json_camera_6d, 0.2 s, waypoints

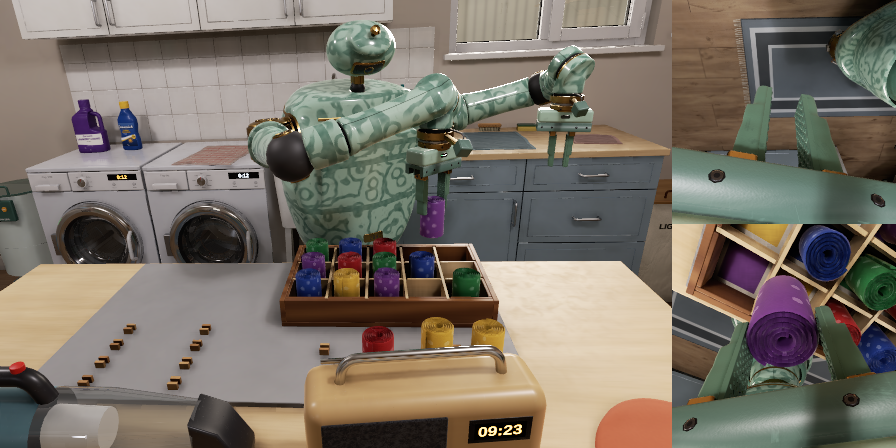R 194 -38 939, 3 93 37, -79 25 -56, 48. L 524 -148 1096, 4 93 37, -95 -8 31, 20. Base. Camera 504, -4 -93 -37
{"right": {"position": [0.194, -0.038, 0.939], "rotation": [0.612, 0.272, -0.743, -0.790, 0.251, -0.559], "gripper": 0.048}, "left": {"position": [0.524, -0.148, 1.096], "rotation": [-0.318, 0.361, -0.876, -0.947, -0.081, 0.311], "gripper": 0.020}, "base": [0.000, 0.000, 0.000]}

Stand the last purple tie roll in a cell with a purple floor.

{"right": {"position": [0.234, -0.028, 0.957], "rotation": [0.612, 0.265, -0.745, -0.790, 0.256, -0.557], "gripper": 0.043}, "left": {"position": [0.523, -0.149, 1.096], "rotation": [-0.318, 0.361, -0.876, -0.947, -0.081, 0.311], "gripper": 0.020}, "base": [0.000, 0.000, 0.000]}
